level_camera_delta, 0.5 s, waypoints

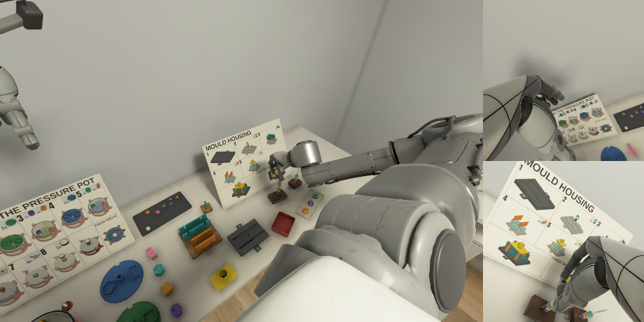R 142 629 622, -3 100 4, -42 -5 91, 2, tips 17 37 122, 19 63 123, 7 48 68, -11 47 60. L -374 199 314, 0 100 0, 78 0 -62, 104, tips 9 10 133, 25 -112 135, 6 -113 135, -11 -113 131. Base. Camera 803, 0 66 75, 100 0 0

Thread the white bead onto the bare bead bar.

R603512576500525499498t501509497i501492496m500500500r500500500 L500500500500500500500 B500500500
